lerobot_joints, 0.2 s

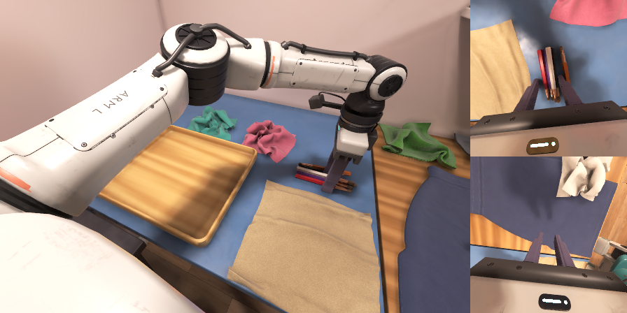R joints 109 45 -94 94 104 -98 -47, 476 -229 111, 0 0 -100, -99 -12 0, 30. L joints 103 3 -108 59 110 -82 -30, 552 17 17, 0 0 -100, 99 15 0, 52. Torso joints 202. Base. Head 32 42. Camera 141 44 398, 63 39 -67, 53 -85 0
{"right_j1.pos": 109.2, "right_j2.pos": 44.5, "right_j3.pos": -94.2, "right_j4.pos": 94.2, "right_j5.pos": 104.5, "right_j6.pos": -98.3, "right_j7.pos": -46.8, "right_grip.pos": 23, "left_j1.pos": 103.0, "left_j2.pos": 3.4, "left_j3.pos": -108.4, "left_j4.pos": 58.9, "left_j5.pos": 110.4, "left_j6.pos": -82.1, "left_j7.pos": -29.6, "left_grip.pos": 40, "t1.pos": 201.9, "forward.pos": 0.0, "left.pos": 0.0, "turn_left.pos": 0.0, "pan.pos": 32.0, "tilt.pos": 42.0}

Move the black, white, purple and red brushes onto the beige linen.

{"right_j1.pos": 109.2, "right_j2.pos": 44.5, "right_j3.pos": -94.2, "right_j4.pos": 94.2, "right_j5.pos": 104.5, "right_j6.pos": -98.3, "right_j7.pos": -46.8, "right_grip.pos": 23, "left_j1.pos": 102.6, "left_j2.pos": 3.4, "left_j3.pos": -108.4, "left_j4.pos": 58.9, "left_j5.pos": 110.2, "left_j6.pos": -81.9, "left_j7.pos": -29.5, "left_grip.pos": 40, "t1.pos": 201.9, "forward.pos": 0.0, "left.pos": 0.0, "turn_left.pos": 0.0, "pan.pos": 32.1, "tilt.pos": 42.0}
